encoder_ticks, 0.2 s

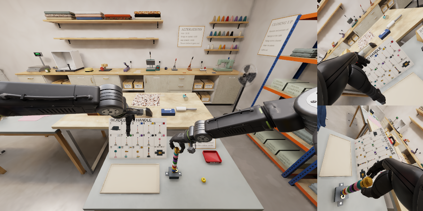R joints 120 34 -144 110 84 -14 29, 507 -106 253, -1 -1 -100, 65 76 -1, 32, tips 12 17 104, 20 61 105, 6 62 106, -8 34 54, -19 33 47. L joints 128 40 -114 118 79 -69 80, 502 114 424, 0 0 -100, -100 0 0, 81, tips 13 10 103, 18 -89 104, 3 -90 105, -11 -90 102, -24 -88 86. Torso joints 821. Base. Camera 145 -1 736, 86 -2 -51, -2 -100 0
3418,2431,407,3305,3002,1884,2375,32,12,17,104,20,61,105,6,62,106,-8,34,54,-19,33,47,3499,2502,751,3395,2942,1261,2964,81,13,10,103,18,-89,104,3,-90,105,-11,-90,102,-24,-88,86,821,0,0,2048

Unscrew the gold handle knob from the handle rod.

3298,2496,596,3382,2635,1544,2919,32,13,16,104,20,61,105,6,62,105,-8,34,55,-18,34,48,3491,2505,760,3394,2939,1254,2962,81,13,10,103,18,-89,104,3,-90,105,-11,-90,102,-24,-88,86,821,0,0,2048
